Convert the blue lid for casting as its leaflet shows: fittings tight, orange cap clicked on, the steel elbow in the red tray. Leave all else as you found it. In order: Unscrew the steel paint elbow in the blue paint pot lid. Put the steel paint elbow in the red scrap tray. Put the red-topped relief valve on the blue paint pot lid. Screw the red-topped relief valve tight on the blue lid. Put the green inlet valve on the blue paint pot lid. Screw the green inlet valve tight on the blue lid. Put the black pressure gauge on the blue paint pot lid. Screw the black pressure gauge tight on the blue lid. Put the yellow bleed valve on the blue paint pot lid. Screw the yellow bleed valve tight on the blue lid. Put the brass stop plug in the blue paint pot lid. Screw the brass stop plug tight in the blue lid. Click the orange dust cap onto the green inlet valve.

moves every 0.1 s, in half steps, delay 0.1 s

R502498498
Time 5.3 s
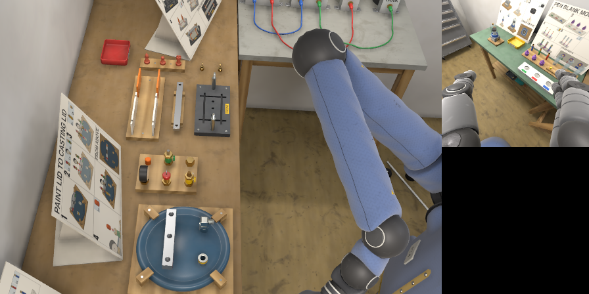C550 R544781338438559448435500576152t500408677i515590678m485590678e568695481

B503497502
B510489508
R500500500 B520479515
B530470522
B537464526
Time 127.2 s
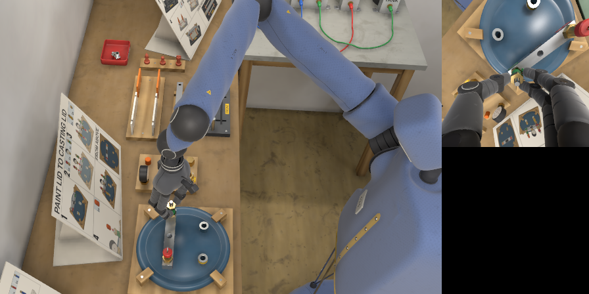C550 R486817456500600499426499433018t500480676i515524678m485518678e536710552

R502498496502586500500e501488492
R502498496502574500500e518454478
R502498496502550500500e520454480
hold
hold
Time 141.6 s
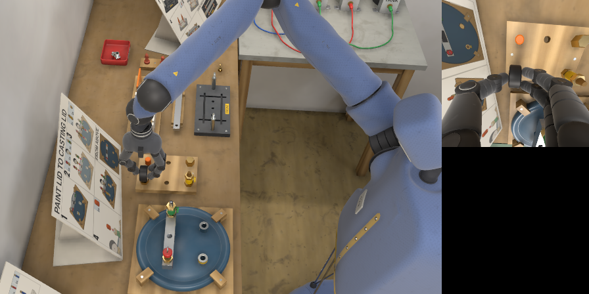C550 R462829494500600500600500500023t500476676i515521678m485521678e545703558

Rt500504499i500496499m500496499
Rt500516494i500489495m500489495
Rt500527488i500482492m500482492
Rt500529486i500479491m500479491
R502488498t500528487i500478491m500478491
R502472498
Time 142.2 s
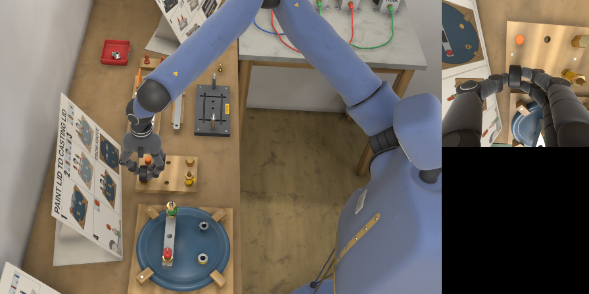C550 R462829494500600500600500500018t500478676i515518678m485518678e545703558

R502444498
R502412498
R504388496e532448482
R504376496e533442474
R511388475e527448469
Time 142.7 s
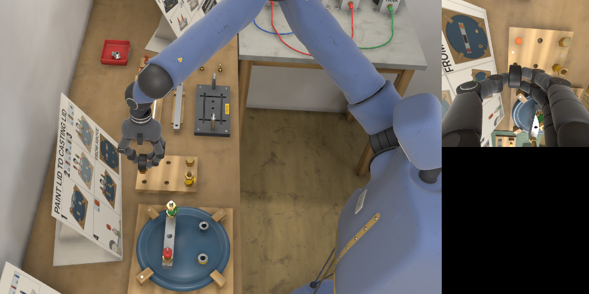C550 R462812494500600500600500500018t500478675i515518678m485518678e551694556

R525412439
R538448407
R546478390
R549494382e483492454
R551498382e480492450
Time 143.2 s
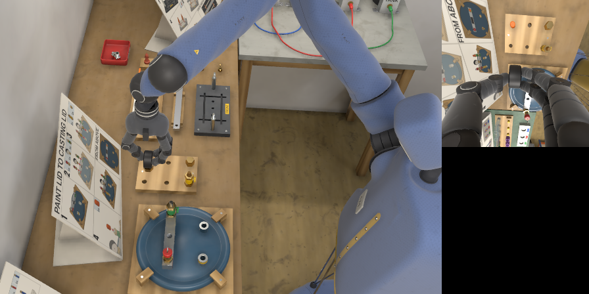C550 R469793477499600500600501500018t500478675i515518678m485518678e554684547

R553496377e478496448
R551498382e476500448
R546510392e472506451
R540532409
R527546437
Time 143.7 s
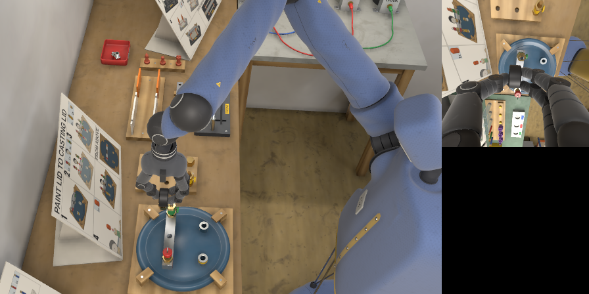C550 R482793446499600501600501500018t500478675i515518678m485518678e549681532

R511544473
R503530494
R502512500
hold
hold
